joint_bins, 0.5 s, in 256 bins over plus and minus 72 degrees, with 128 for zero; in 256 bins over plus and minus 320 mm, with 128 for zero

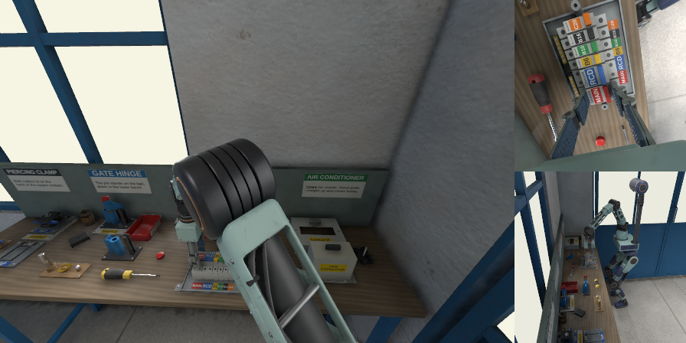R joints -48 35 -13 91 9 55 124, 449 329 942, 0 0 -100, -100 5 0, 44. Torso joints 340. Base. Camera 7 130 1506, 89 -1 -46, -2 -100 0

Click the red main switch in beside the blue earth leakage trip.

127 123 127 128 127 132 129 61 128 128 128 128
